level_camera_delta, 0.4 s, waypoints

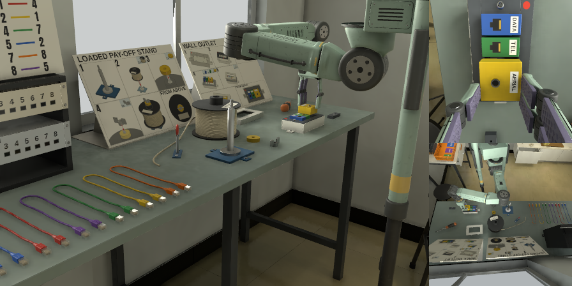R 343 382 1662, 0 100 0, -77 0 63, 49. Base. Camera 464, 0 31 95, 100 -1 0

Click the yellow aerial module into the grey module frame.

R500519501500500500488 B500500500
